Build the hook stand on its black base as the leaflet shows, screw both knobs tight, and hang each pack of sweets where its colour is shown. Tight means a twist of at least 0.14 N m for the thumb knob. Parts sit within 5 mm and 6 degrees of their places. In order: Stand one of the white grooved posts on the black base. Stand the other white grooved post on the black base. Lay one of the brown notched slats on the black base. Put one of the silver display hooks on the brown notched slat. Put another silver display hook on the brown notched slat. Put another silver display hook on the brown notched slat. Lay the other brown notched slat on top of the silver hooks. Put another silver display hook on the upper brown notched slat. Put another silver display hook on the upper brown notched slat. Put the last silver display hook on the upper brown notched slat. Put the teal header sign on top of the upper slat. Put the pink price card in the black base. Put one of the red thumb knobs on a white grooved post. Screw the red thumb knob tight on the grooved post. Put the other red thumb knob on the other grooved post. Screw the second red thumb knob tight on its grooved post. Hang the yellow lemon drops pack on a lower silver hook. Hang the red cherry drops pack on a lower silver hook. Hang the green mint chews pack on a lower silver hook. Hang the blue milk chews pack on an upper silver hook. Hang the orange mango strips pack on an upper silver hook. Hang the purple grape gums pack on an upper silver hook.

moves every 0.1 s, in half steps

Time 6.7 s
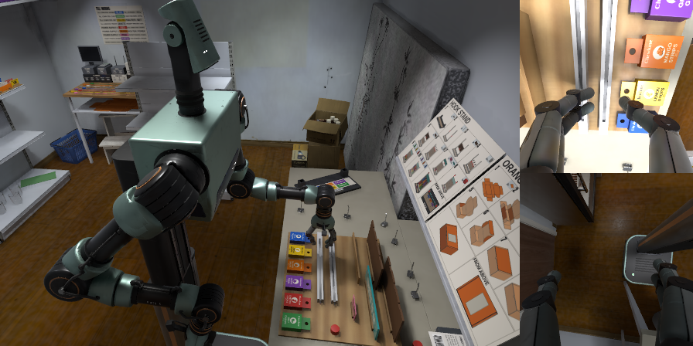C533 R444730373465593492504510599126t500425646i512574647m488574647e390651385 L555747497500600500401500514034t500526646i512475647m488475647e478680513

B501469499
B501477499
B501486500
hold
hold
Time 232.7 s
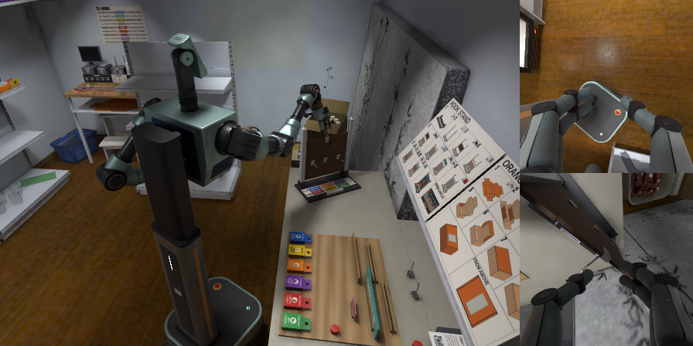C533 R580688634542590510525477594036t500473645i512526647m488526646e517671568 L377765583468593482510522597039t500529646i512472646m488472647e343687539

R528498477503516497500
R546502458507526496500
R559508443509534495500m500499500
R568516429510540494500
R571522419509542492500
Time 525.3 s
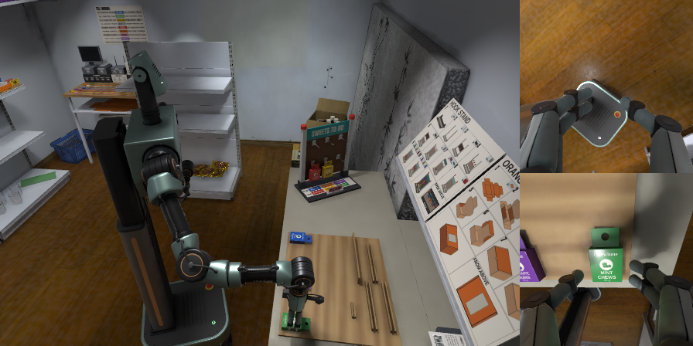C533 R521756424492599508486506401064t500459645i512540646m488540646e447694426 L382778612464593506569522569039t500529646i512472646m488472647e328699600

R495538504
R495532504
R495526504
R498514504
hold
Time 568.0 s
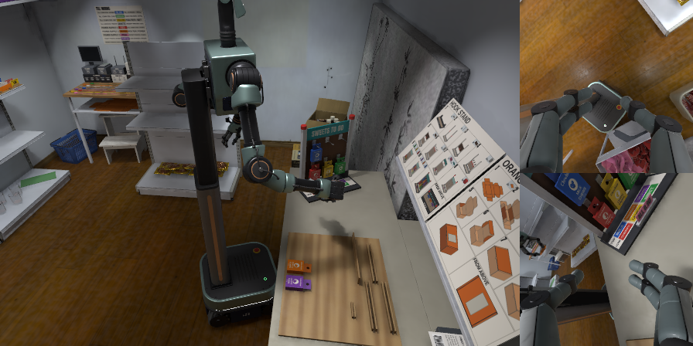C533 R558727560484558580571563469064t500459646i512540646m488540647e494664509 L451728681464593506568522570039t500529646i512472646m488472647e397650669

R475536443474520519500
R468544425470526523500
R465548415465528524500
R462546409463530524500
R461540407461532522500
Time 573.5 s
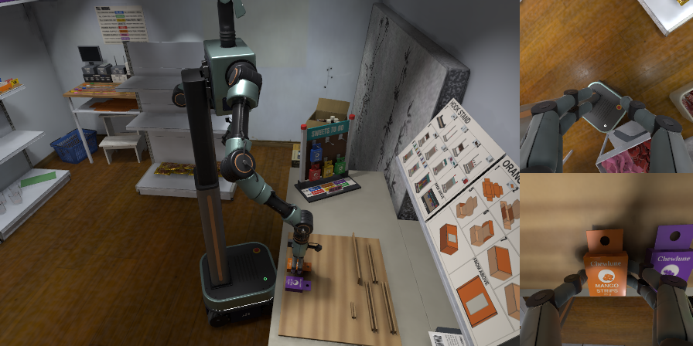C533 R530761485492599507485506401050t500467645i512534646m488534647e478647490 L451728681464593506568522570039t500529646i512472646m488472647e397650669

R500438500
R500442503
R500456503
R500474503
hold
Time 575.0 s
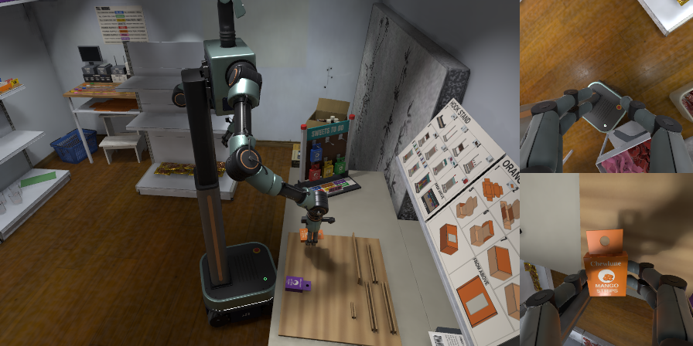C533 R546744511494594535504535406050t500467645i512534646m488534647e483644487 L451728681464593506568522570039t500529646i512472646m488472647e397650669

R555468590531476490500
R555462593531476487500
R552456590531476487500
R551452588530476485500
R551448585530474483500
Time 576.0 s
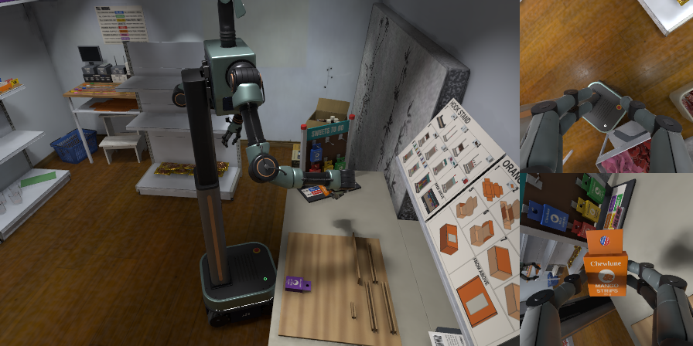C533 R572716557491564576558566451050t500467645i512534646m488534647e499660504 L451728681464593506568522570039t500529646i512472646m488472647e397650669

R533432567528476477500
R525442555523478481500
R518454540517484486500
R511470525511490491500
R502484512506496495500
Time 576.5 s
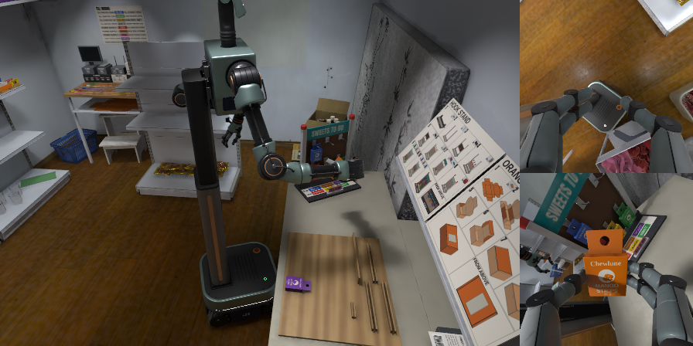C533 R578704569487553584573563472050t500467645i512534646m488534647e506663511 L451728681464593506568522570039t500529646i512472646m488472647e397650668

hold
R497498500
hold
L498500501
R498506501e501506502 L498506501e500506500
R498518501e501518502 L498518501e500518500
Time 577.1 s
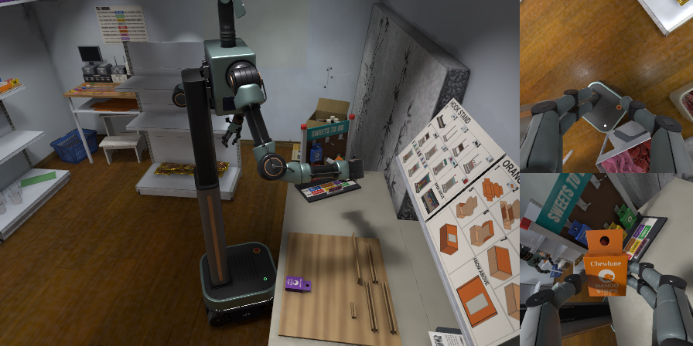C533 R577704569488553584573563472050t500467645i512534646m488534647e506663511 L451728681464593506568522570039t500529646i512472646m488472647e397650669

R498530501e501532502 L500532500e500534500
R500540500e503542503 L500542500e502542499
R500550500e502546506 L498550501e502546496
R498550501e501546504 L498552501e503546497
R498542501e501542502 L498544501e502542499
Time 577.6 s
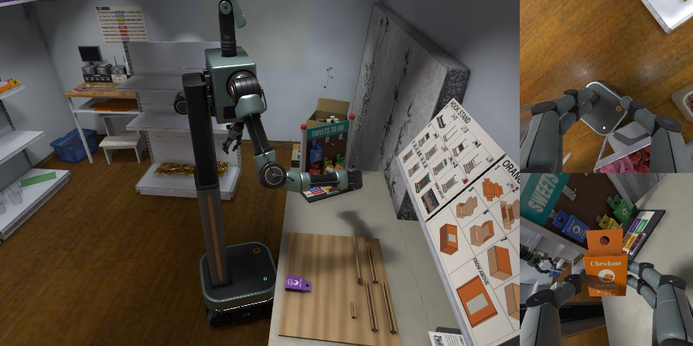C533 R578716569487553584573563472050t500467645i512534646m488534647e507674512 L451740681464593506568522570039t500529646i512472646m488472647e397660668

R497538500e500540500 L497538500e500540500
R497538500e500540500 L497538500e500540500
R498538501e500540500 L498540501e500540500
R498538501e501542502 L500540500e500542500
R498538501e502542499 L500538500e500542500
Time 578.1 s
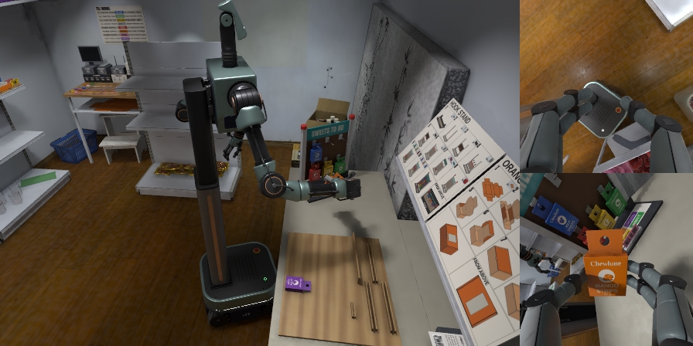C533 R578727569488553584573563472050t500467645i512534646m488534647e507685512 L451751681464593506568522570039t500529646i512472646m488472647e397671668

R498540501e500542500 L498540501e500542500
R498540501e501542502 L498542501e500542500
R498536501e502540499 L498540501e500540500
R497536500e502540499 L498538501e500540500
R499536498e502540499 L497536500e498540501
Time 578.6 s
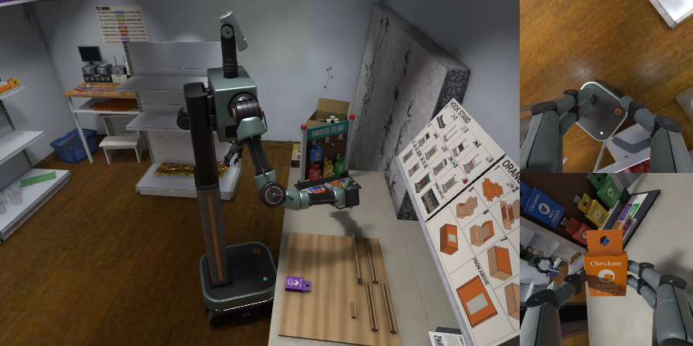C533 R578737569487553584573563472050t500467645i512534646m488534647e507696512 L451762681464593506568522570039t500529646i512472646m488472647e397682668

R500526500e500538494 L497526500e495536504
R498510501 L498510501
hold
hold
L500502500
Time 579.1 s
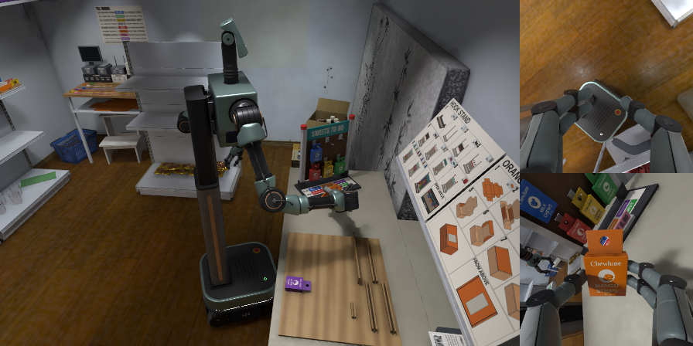C533 R577741569488553584573563472050t500467645i512534646m488534647e506700511 L451765681464593506568522570039t500529646i512472646m488472647e397687669

hold
R501498502500498500500
R508496509506494495500
R517492523511490488500
R526486541519484479500
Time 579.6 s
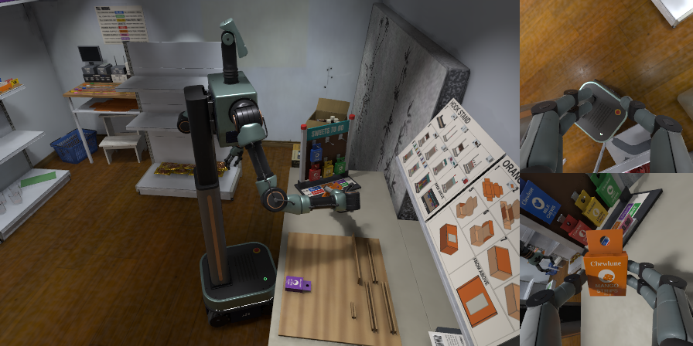C533 R579740571486550586576561477050t500467645i512534646m488534647e509701514 L451765681464593506568522570039t500529646i512472646m488472647e397687668

R536480558528478471500
R539470577534472466500
R539458593539468462500
R531450599540468461500
R522448594539470462500
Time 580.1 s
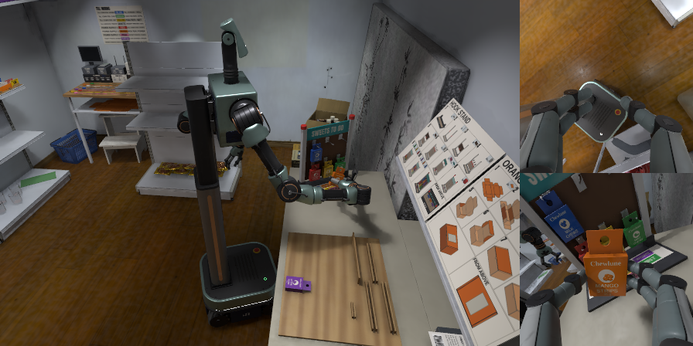C533 R589731592475527593592535515050t500467645i512534646m488534647e525702534 L451765681464593506568522570039t500529646i512472646m488472647e397687668

R515444589537472463500
R509444582534474466500 L497500500
R502454564526480475500
R497464547520486483500
R498478525512492490500
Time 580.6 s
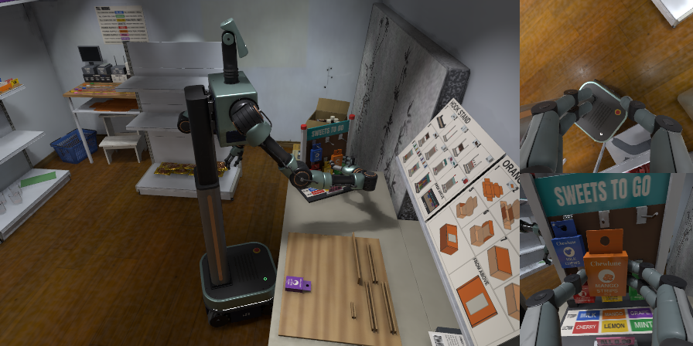C533 R591718611460509591592503540050t500467645i512534646m488534647e537697550 L451765681464593506568522570039t500529646i512472646m488472647e397687668

R498488513506496495500
hold
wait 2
R499498498
hold
R497496497502500499500
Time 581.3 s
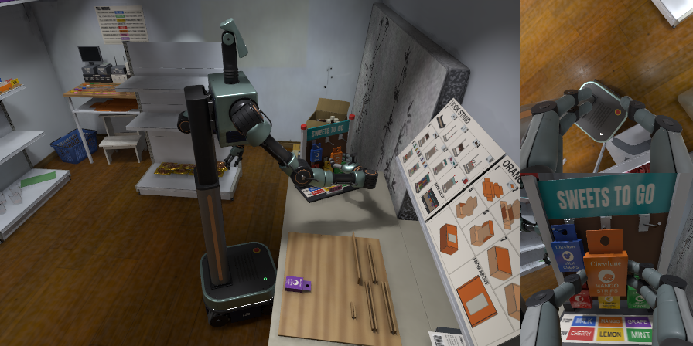C533 R591717613459508591591500541050t500467645i512534646m488534647e538696551 L451765681464593506568522570039t500529646i512472646m488472647e397687669

hold
R496498498
hold
hold
R492490509500502500500
R487482519
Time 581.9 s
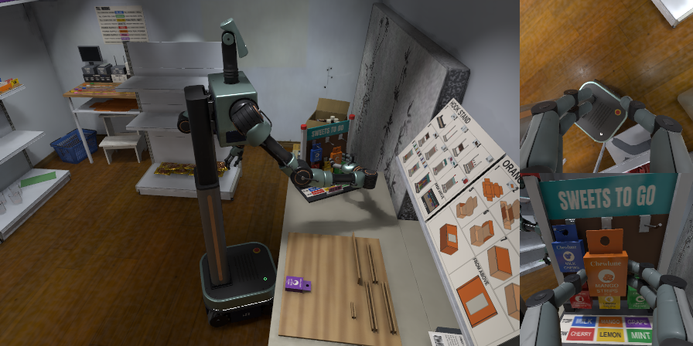C533 R590716613459507591591499541050t500467645i512534646m488534647e537697551 L451765681464593506568522570039t500529646i512472646m488472647e397687669

R485480523497502500500
R485484523497502500500
R488490520500502500500
R490496516
R492500515
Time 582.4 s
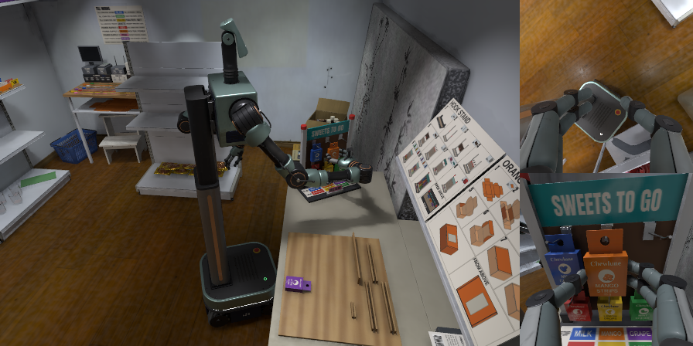C533 R588713619461508592592500539050t500467645i512534646m488534647e532700553 L451765681464593506568522570039t500529646i512472646m488472647e397687669

R491502518
R488502523
R486500527
R487502524
R490504519
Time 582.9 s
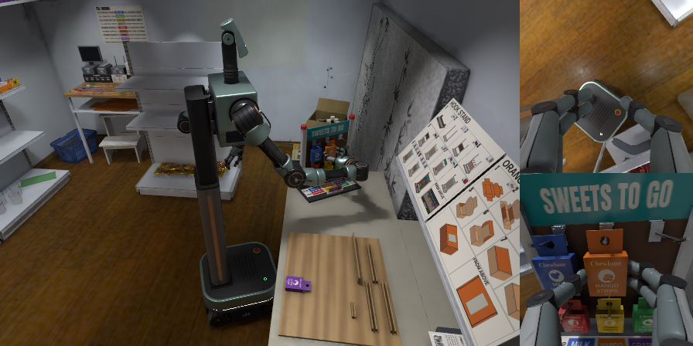C533 R585714625461508592592500539050t500467645i512534646m488534647e530701557 L451765681464593506568522570039t500529646i512472646m488472647e397687668

hold
hold
hold
R497498500t500508499i500493499m500493499
Rt500499500i500499500m500499500
Rt500499500i500502500m500502500
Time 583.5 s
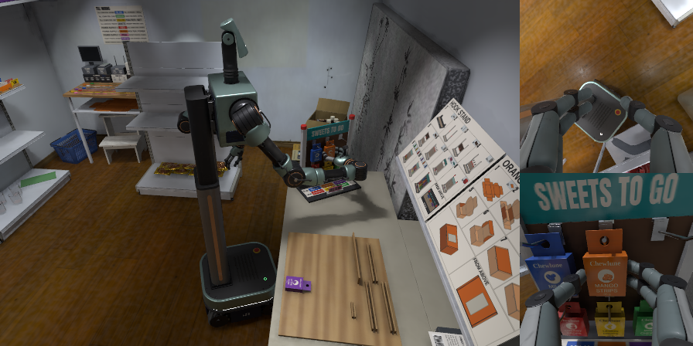C533 R585715626461508592592500539053t500464646i512534646m488534647e530701558 L451765681464593506568522570039t500529646i512472646m488472647e397687669

Rt500498500i500503500m500503500
Rt500498500i500504500m500504500
hold
Rt500498500i500501500
hold
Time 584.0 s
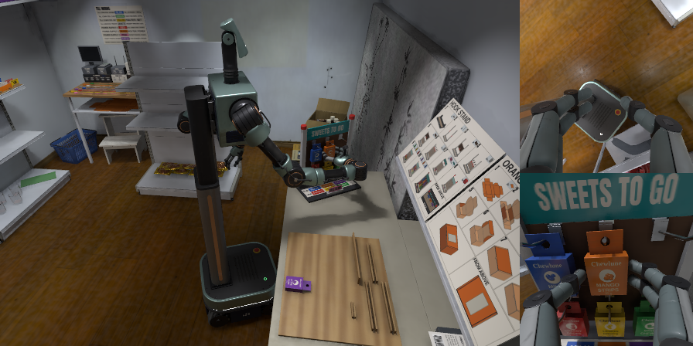C533 R585715626461508592592500539059t500462646i512538646m488538647e530701558 L451765681464593506568522570039t500529646i512472646m488472647e397687669

hold
Rt500499500
R499496498
hold
R501496492
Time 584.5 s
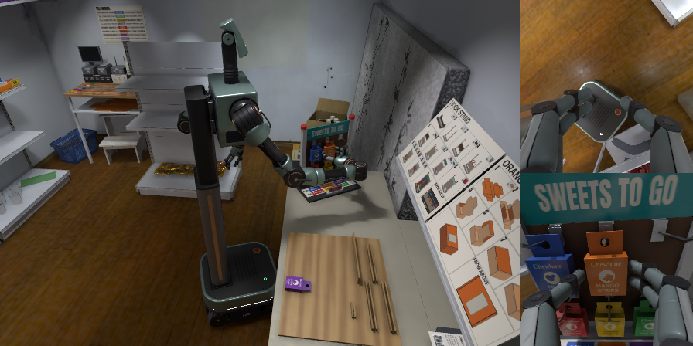C533 R585715626461508592592500539060t500461646i512538646m488538647e530701558 L451765681464593506568522570039t500529646i512472646m488472647e397687669

R506496476
R515496461
R521494448
R520492446
R517494455
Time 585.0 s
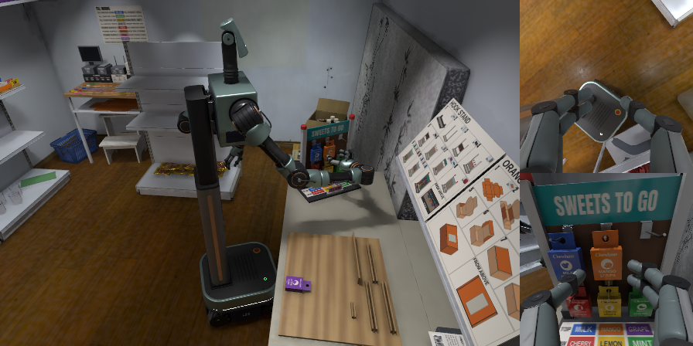C533 R590714615461508592592500539060t500461646i512538646m488538647e534699552 L451765681464593506568522570039t500529646i512472646m488472647e397687669

R511496473
R504496489
hold
hold
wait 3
R496500501
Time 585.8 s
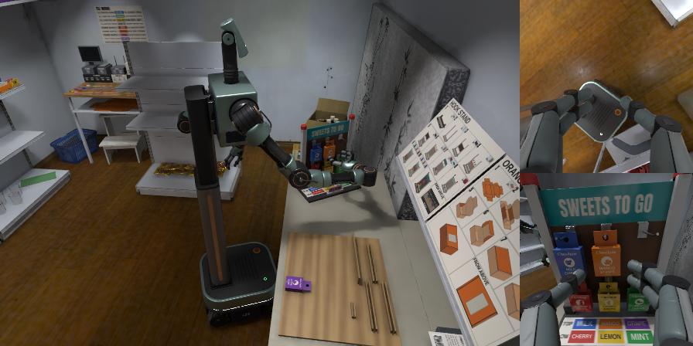C533 R591713612461508592592500539060t500461646i512538646m488538647e535698550 L451765681464593506568522570039t500529646i512472646m488472647e397687669

hold
hold
hold
R500504484496502501500t500498500i500502500m500502500
R502514465491506502500
R504526439484510503500t500498500
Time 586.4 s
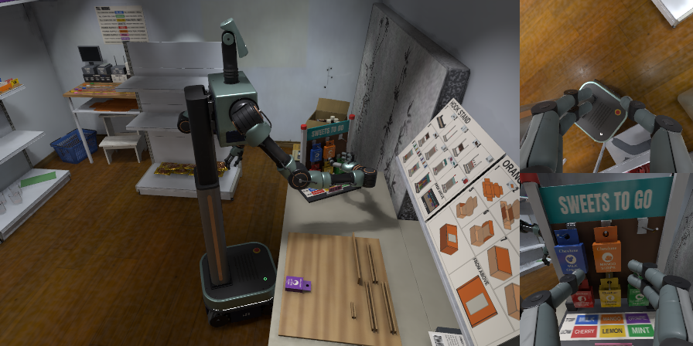C533 R591715609462511592593502538062t500460646i512539646m488539647e534698548 L451765681464593506568522570039t500529646i512472646m488472647e397687669

R503534419480514504500
R502536404475516505500i500501500
R499538393473516505500
R496532396473514505500
R493524414477512504500
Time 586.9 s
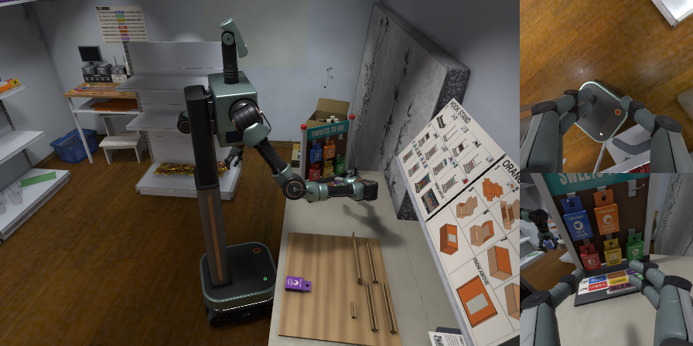C533 R592725584474530592596513523064t500459646i512540646m488540647e528699530 L451765681464593506568522570039t500529646i512472646m488472647e397687669

R493516436481510503500
R494510455487506503500
R496504480
hold
hold
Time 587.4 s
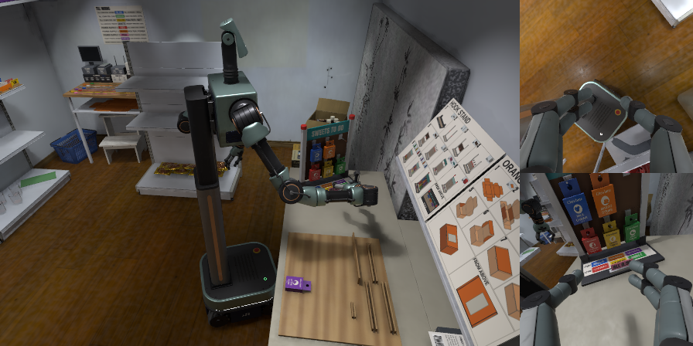C533 R591728574478539590597517517064t500459646i512540646m488540647e525698523 L451765681464593506568522570039t500529646i512472646m488472647e397687669

R498498501499500498500
hold
hold
hold
R498490501e500494500 L498492501e500494500
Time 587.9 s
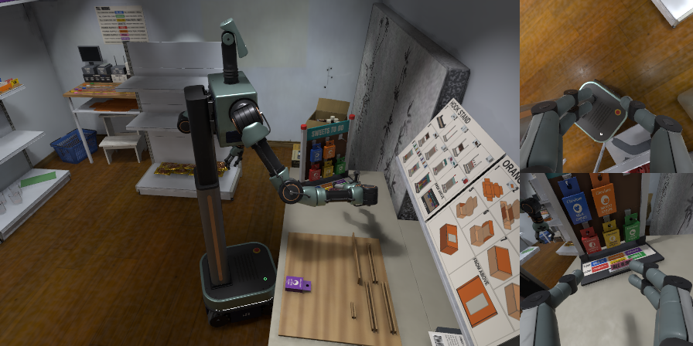C533 R591728574478539589597516517064t500459646i512540646m488540647e525698522 L451765681464593506568522570039t500529646i512472646m488472647e397687669

R498478501e500482500 L498480501e500482500
R497466500e500468500 L497468500e500468500
R497456500e499460498 L497458500e498460501
R497446500e499458496 L498446501e498456504
R498448501e500458497 L498448501e498456504
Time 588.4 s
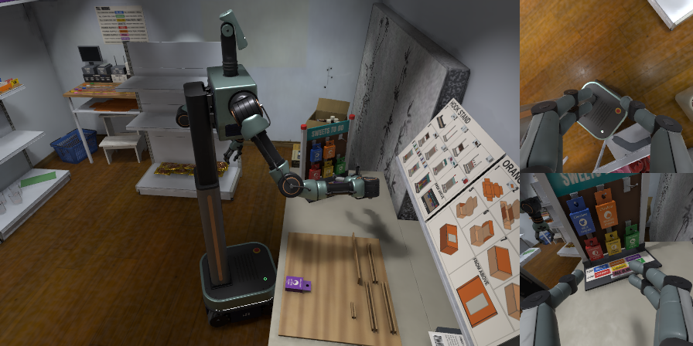C533 R591717574478539589597516517064t500459646i512540646m488540647e525690522 L451754681464593506568522570039t500529646i512472646m488472647e396678669

R498454501e500458500 L498456501e500458500
R497458500e500458500 L497460500e502460499
R497456500e500458500 L499458498e502458499
R497456500e500458500 L497458500e500458500
R498458501e500458500 L498460501e500460500
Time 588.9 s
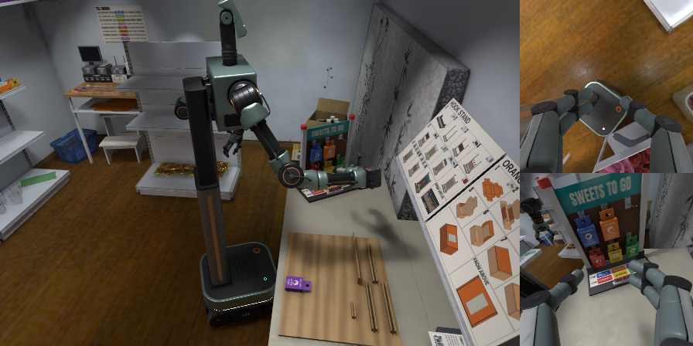C533 R591706574478539589597516517064t500459646i512540646m488540647e524679522 L451743681464593506568522570039t500529646i512472646m488472647e396667669

R498458501e501458502 L498460501e500460500
R498458501e500458500 L498458501e500458500
R497456500e500458500 L497458500e500458500
R497458500e500458500 L497458500e500458500
R497458500e500458500 L497458500e502458499
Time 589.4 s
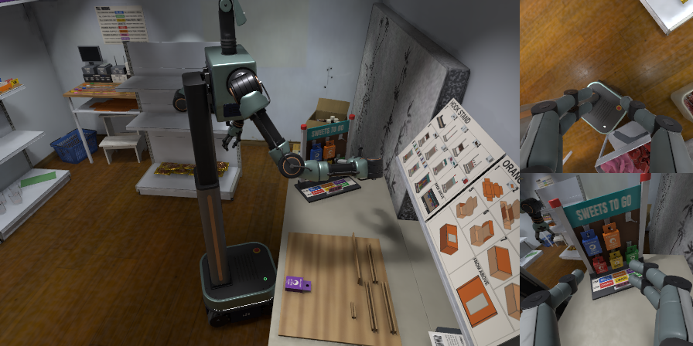C533 R591695574478539589597516517064t500459646i512540646m488540647e524668522 L451732681464593506568522570039t500529646i512472646m488472647e396656669

R498462501e500458503 L498464501e503460497
R498474501e501464504 L498476501e505468496
hold
hold
hold
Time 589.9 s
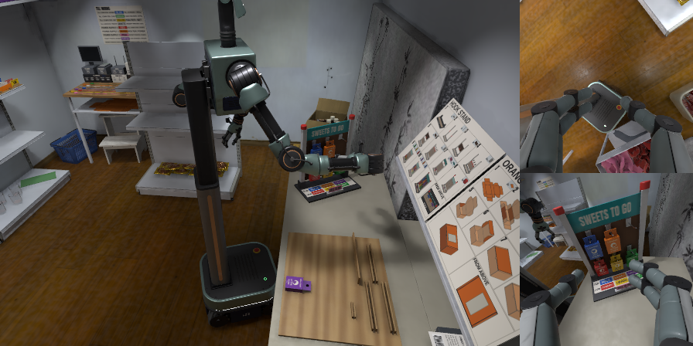C533 R591691574478539589597516517064t500459646i512540646m488540647e525661523 L451728681464593506568522570039t500529646i512472646m488472647e397650669

hold
R497496500
R496498498
R494510490497506505500
R490526479492512512500
R482546463486518520500
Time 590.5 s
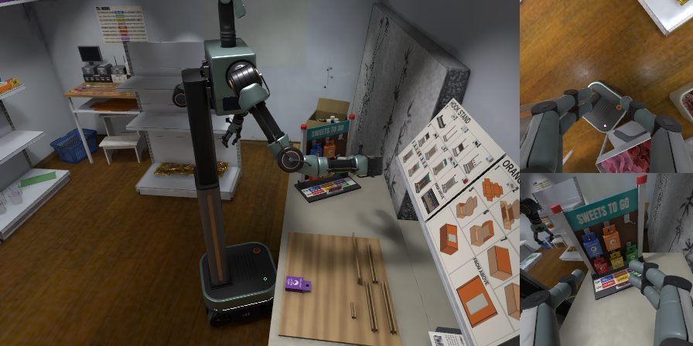C533 R590694572480541589597521513064t500459646i512540646m488540647e523661521 L451728681464593506568522570039t500529646i512472646m488472647e397650669

R476560450479524525500
R467574436476530531500
R462578427475532532500
R457578421473534533500
R454574421473534530500
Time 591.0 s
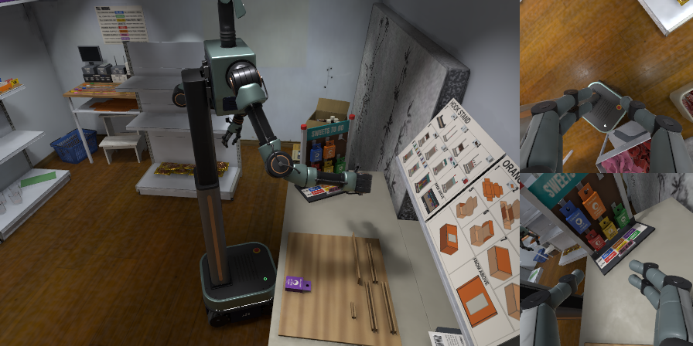C533 R582714555490554583587546481064t500459646i512540646m488540647e512661511 L451728681464593506568522570039t500529646i512472646m488472647e397650669

R452572418472534529500
R452566418472532529500
R449562415472532529500
R446556415472532526500
R443550414472532523500
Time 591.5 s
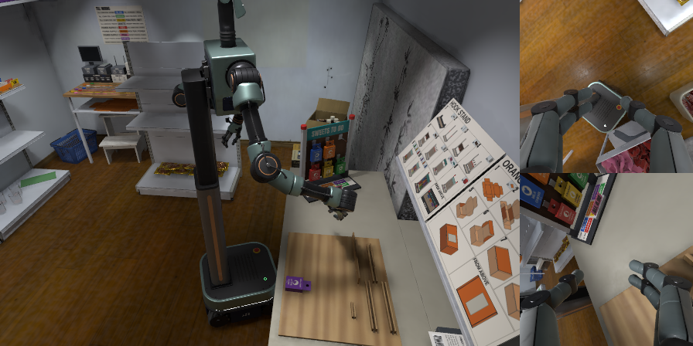C533 R569732532496572570561557445064t500459646i512540646m488540647e500657500 L451728681464593506568522570039t500529646i512472646m488472647e397650669

R441548411470532523500
R439542410471530522500
R441536408473530520500
R440532407471530519500
R438528405469530519500
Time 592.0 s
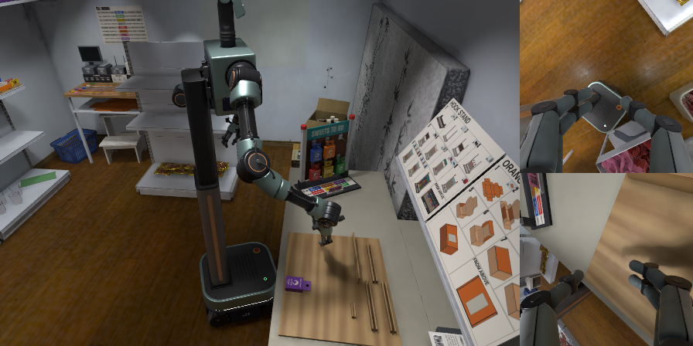C533 R553744507498587550530548418064t500459646i512540646m488540647e490648491 L451728681464593506568522570039t500529646i512472646m488472647e397650669

R438522405469528516500
R437516404469528516500
R437510404469528513500
R438504405468528511500
R441498408469526510500
